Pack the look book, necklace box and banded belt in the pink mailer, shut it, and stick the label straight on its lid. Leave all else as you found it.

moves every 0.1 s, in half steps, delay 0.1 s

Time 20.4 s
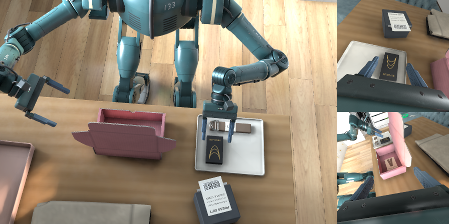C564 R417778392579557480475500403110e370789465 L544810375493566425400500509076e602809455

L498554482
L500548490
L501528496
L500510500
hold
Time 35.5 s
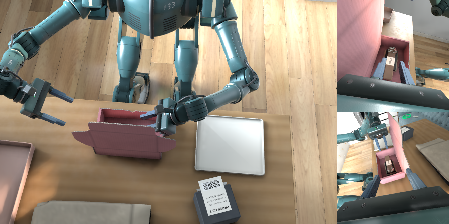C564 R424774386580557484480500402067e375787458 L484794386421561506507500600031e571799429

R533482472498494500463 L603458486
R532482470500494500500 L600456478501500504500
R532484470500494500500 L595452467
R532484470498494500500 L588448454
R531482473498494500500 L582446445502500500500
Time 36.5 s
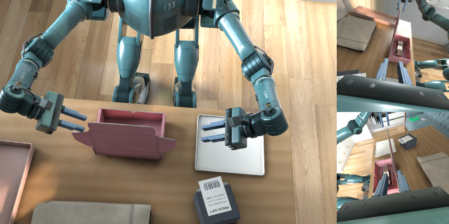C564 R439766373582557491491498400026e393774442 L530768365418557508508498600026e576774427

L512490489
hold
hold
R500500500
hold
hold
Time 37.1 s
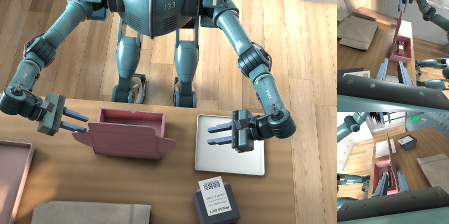C564 R440765372582557492491498400026e396773441 L533766362418557507507498600026e572766427

B500495500
B500487500
B500478500
B500473500
B500471500
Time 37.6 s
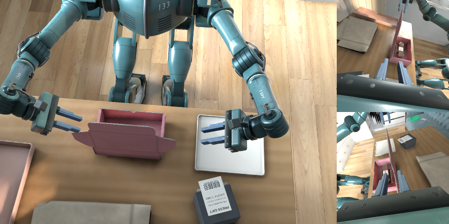C564 R433765372581557492491498400026e391773441 L527766363418557507507498600026e567766427

B500472500
B500477500
B500484500
hold
hold
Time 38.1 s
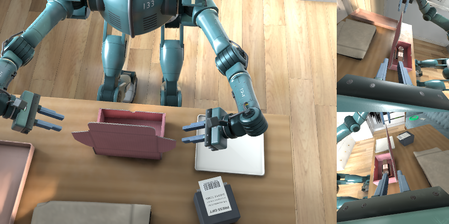C564 R421765373582557492491498400026e378773442 L514766364418557507507498600026e554766428

hold
hold
hold
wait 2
R500510500e500510500 L500510500e500510500
R500526500e500526500 L500526500e500526500
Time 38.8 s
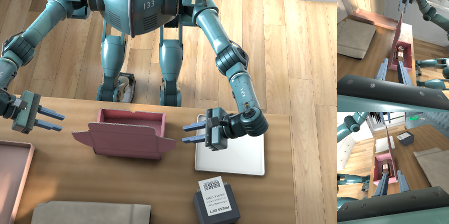C564 R422765373582557492491498400026e378773442 L515766364418557507507498600026e554766428

R500540500e500540500 L500540500e500540500
R500542500e500544500 L500542500e500544500
R500536500e500538500 L500536500e498536500
R500522500e500522500 L500522500e498522500
R500508500 L500508500
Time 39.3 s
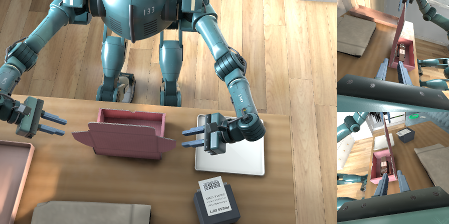C564 R422774373582557492491498400026e377782442 L515775364418557507507498600026e554775428

hold
hold
hold
hold
R514510499 L482512502
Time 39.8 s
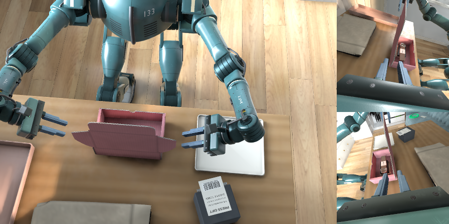C564 R422775373582557492491498400026e377783442 L515776364418557507507498600026e554776428

R530520496 L464522506498502500500
R538526494 L457528507
R538526496 L459526507496502501500
R534526495 L459524507
R532522495500498500500 L462522506498502500500
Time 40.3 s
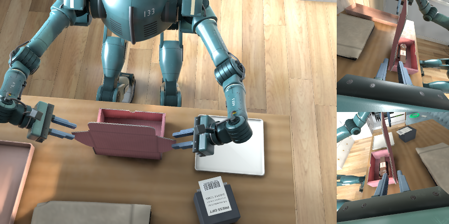C564 R429780372581557492491498400026e379787441 L506781365418557507508500600026e555784428

R520514498 L476514503
R508504500
hold
R500498500498500500497 L500500500500500500497
hold
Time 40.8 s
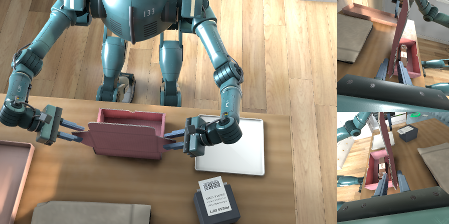C564 R433783372581558493492498400026e380789441 L501784366418557507509501600026e555788428

R500500500500500500497 L500500500500500500497
hold
R500500500500500498497 L500500500500500500497
hold
R498500500500500500497 L500500500500500500497
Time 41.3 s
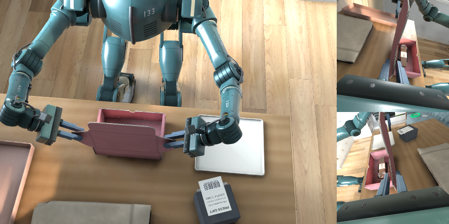C564 R433783372582557492492497400018e380789441 L501784366418557507509501600017e555788428

hold
R500500498500500500497 L502500500500500500497
hold
R500500500500500500497 L500500500500500500497
hold
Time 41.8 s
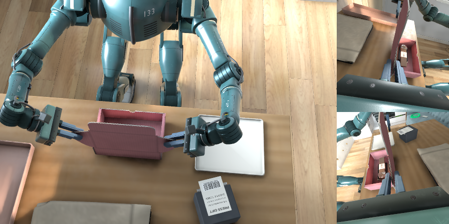C564 R433783372582557492492497400012e380789441 L501784366418557507509501600011e555788428

R500500500500500500497 L500500500500500500497
L500500500
hold
hold
R502500502500512500500 L500500502500488500500
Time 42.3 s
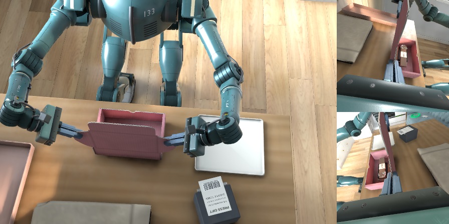C564 R433783372582557492492498400003e380789441 L501784366418557507509501600002e555788428

R503500505500524500500 L499500504500474500507
R504500509500532500500 L498500509500468500500
R504500509500536500500 L496502509500464500500
R504498509500538500500 L496502511500464500500
R506498509500538500500 L494502511500462500500
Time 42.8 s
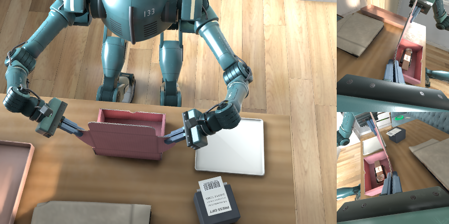C564 R434783373577557472467498406003e372794446 L501784367419557486483501599003e565795432

R506498509500538500500 L494502510500462500500
R506498509500536500500 L494502510500464500500
R508498509500536500500 L494502510502464500500
R508498509502536500500 L494502510502464500500
R510500508502538500500 L492502510500464498500
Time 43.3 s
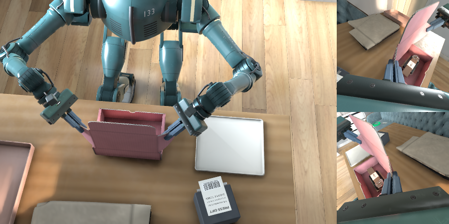C564 R435783375563557447437498423003e364796453 L500784370429557459450501587003e574800439

R510500506500538500500 L492504510500464498500
R510500508500536500500 L492504510500462498500
R510500508500536500500 L490504510502464498500
R510502508500536502500 L490506510502464498500
R512502510500536502500 L490506512500464498500
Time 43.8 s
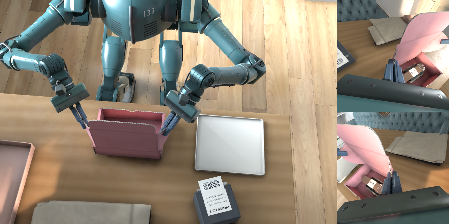C564 R436784378541557428414498449003e362793454 L499784373448557436423502564003e578799441

R513502512502536502500 L490508512500464498500
R513504512502536500500 L491510514502464498500
R513506514502536500500 L491512516504464499500
R514508515502536500500 L489514517504464499500
R514512517503536497500 L490516521504464499500
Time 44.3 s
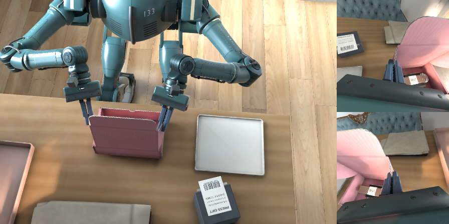C564 R439785381513556418402497482003e368790448 L497785376473556422406502534003e573796438

R515516521503536495500 L491520524504466501500
R515524530505532493500e534488478 L490528531505470505500e474496483
R514534536505526493500e520484488 L492538537506474507500e486488491
R510542537505514493507e502486500 L496546538505486505507e507488503
R508550535e487492507 L497550535505496505500e519496510
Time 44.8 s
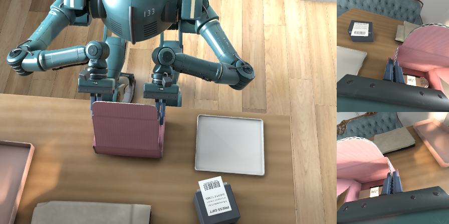C564 R442790389491556417401501512003e377786442 L496791384495556417400498505003e566794433

R506552529503498495500e482496510 L498552529e517512511
R505550523e484496510 L499552523502502502500e515522511
R504548518502496498500e488506509 L499550516500504502500e515524513
R503540512 L498542511500504502500
R501526506 L499528504
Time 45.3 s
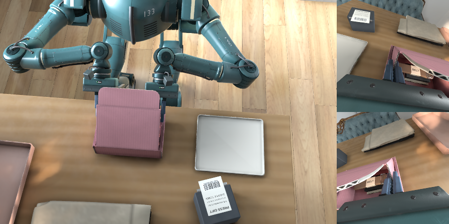C564 R442802396493555417401504512004e374785444 L496803391494555417400496505003e570797436

R502512500502498500500 L498514500
hold
hold
hold
R502502498500498500521
hold
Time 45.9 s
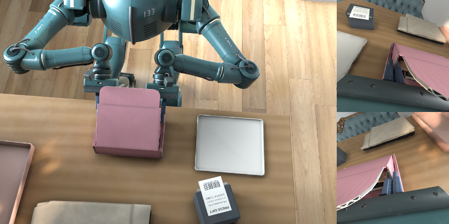C564 R443804396493555417401504512003e373787444 L496805392493555417400495505003e571798437

hold
hold
hold
hold
R498498509500490502500
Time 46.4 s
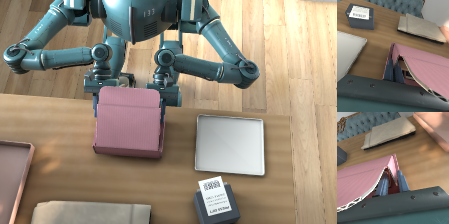C564 R443804396494555417401505511024e373787445 L496805392493555417400495506003e571798437

R498494527499470506500
R492488541499452506500
R487486544499442504500
R480486539501440496500
R475484534507446484500
